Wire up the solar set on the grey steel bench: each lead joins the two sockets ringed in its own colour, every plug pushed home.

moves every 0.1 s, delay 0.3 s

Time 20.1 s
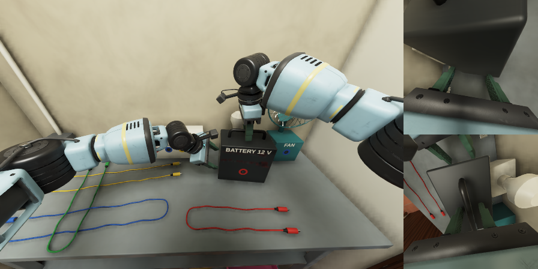C533 R543567351514599507508492599037e580530287 L517599354562573530492544410070e417554301

R505500500
R506500499
hold
hold
R503501500500500500464
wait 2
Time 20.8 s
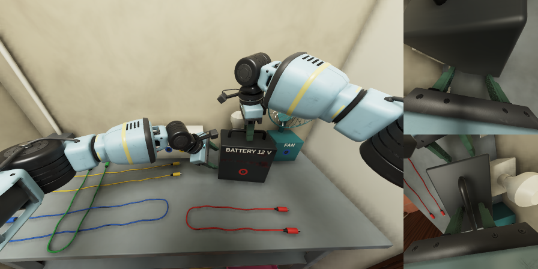C533 R544567351514599507508491599037e581530287 L517599354562573530492544410070e416554301

hold
hold
hold
hold
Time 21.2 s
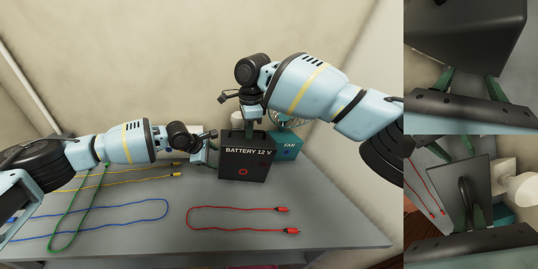C533 R544567351515599507508492599012e581530287 L517599354562573530492544410070e417554301

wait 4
R503499501
R503498501
R503496501
R503494501e499494498
R503492501e498492498
R503491501
R503490501
hold
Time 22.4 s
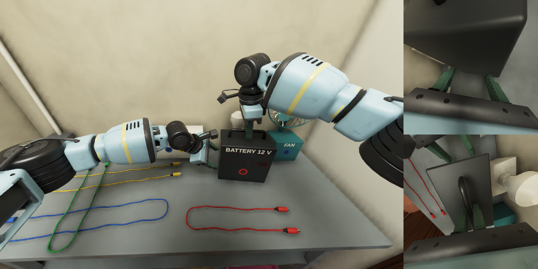C533 R544567351515599507509492599012e581529287 L517599354562573530492544410070e416554301

hold
R503488500 L518498494
R502487499 L519499494
R503485497 L521499493
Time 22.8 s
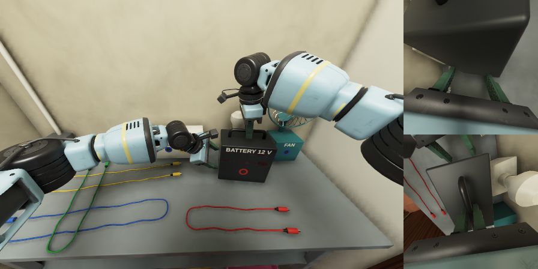C533 R544566351515599506509493599012e580528286 L517599354562572531493544410070e416554301

R505484496 L523498490
R508485494 L526497488500503497500
R511487493 L529497487
R514489491 L532497486e517499504
